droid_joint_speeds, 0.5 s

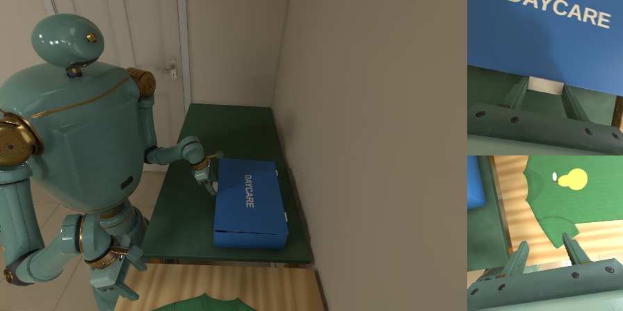R joints 20 21 1 127 145 158 106, 433 -271 965, 33 15 -93, 42 -91 0, 61. L joints 4 -4 -13 126 114 131 160, 405 202 875, 37 16 -91, 39 -92 0, 60. Torso joints 357. Base. Camera 746 -472 1597, -29 75 -59, 92 40 5

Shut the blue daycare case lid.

[0.00, 0.00, 0.00, -0.01, 0.00, -0.01, 0.00, 0.44, 0.01, 0.02, 0.01, -0.07, 0.07, -0.03, 0.05, 0.47, 0.001, 0.000, 0.000, 0.000]
